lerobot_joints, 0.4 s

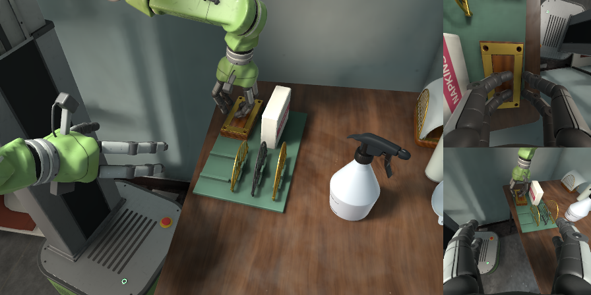R joints 29 -42 77 53 107 -140 31, 377 -147 221, 8 82 -56, 99 -2 10, 126, tips 18 -74 147, 18 74 147, -18 74 147, -18 -74 147. L joints 1 -17 40 65 39 -116 45, 404 206 48, -12 0 -99, -98 -13 12, 15, tips 18 15 147, 18 -15 146, -18 -15 147, -18 15 147. Torso joints 842. Camera 755 -465 674, -36 60 -71, 89 46 -6
{"right_j1.pos": 29.4, "right_j2.pos": -42.2, "right_j3.pos": 77.4, "right_j4.pos": 53.1, "right_j5.pos": 106.7, "right_j6.pos": -139.7, "right_j7.pos": 31.3, "right_grip.pos": 100, "right_thumb_x.pos": 18.4, "right_thumb_y.pos": -73.8, "right_thumb_z.pos": 146.7, "right_index_x.pos": 18.4, "right_index_y.pos": 73.6, "right_index_z.pos": 146.7, "right_middle_x.pos": -18.4, "right_middle_y.pos": 73.6, "right_middle_z.pos": 146.7, "right_ring_x.pos": -18.4, "right_ring_y.pos": -73.6, "right_ring_z.pos": 146.7, "left_j1.pos": 1.5, "left_j2.pos": -16.7, "left_j3.pos": 39.7, "left_j4.pos": 64.6, "left_j5.pos": 38.8, "left_j6.pos": -116.3, "left_j7.pos": 44.8, "left_grip.pos": 12, "left_thumb_x.pos": 18.4, "left_thumb_y.pos": 15.2, "left_thumb_z.pos": 146.6, "left_index_x.pos": 18.4, "left_index_y.pos": -15.3, "left_index_z.pos": 146.3, "left_middle_x.pos": -18.4, "left_middle_y.pos": -15.3, "left_middle_z.pos": 146.5, "left_ring_x.pos": -18.4, "left_ring_y.pos": 15.3, "left_ring_z.pos": 146.6, "t1.pos": 842.4}

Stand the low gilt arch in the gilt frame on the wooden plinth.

{"right_j1.pos": 29.5, "right_j2.pos": -42.2, "right_j3.pos": 77.5, "right_j4.pos": 53.2, "right_j5.pos": 106.7, "right_j6.pos": -139.8, "right_j7.pos": 31.3, "right_grip.pos": 100, "right_thumb_x.pos": 18.4, "right_thumb_y.pos": -73.8, "right_thumb_z.pos": 146.7, "right_index_x.pos": 18.4, "right_index_y.pos": 73.6, "right_index_z.pos": 146.7, "right_middle_x.pos": -18.4, "right_middle_y.pos": 73.6, "right_middle_z.pos": 146.7, "right_ring_x.pos": -18.4, "right_ring_y.pos": -73.6, "right_ring_z.pos": 146.7, "left_j1.pos": -1.1, "left_j2.pos": -19.5, "left_j3.pos": 42.2, "left_j4.pos": 68.3, "left_j5.pos": 39.1, "left_j6.pos": -115.8, "left_j7.pos": 47.1, "left_grip.pos": 12, "left_thumb_x.pos": 18.4, "left_thumb_y.pos": 15.4, "left_thumb_z.pos": 146.6, "left_index_x.pos": 18.4, "left_index_y.pos": -15.4, "left_index_z.pos": 146.7, "left_middle_x.pos": -18.4, "left_middle_y.pos": -15.3, "left_middle_z.pos": 146.8, "left_ring_x.pos": -18.4, "left_ring_y.pos": 15.0, "left_ring_z.pos": 146.8, "t1.pos": 842.4}
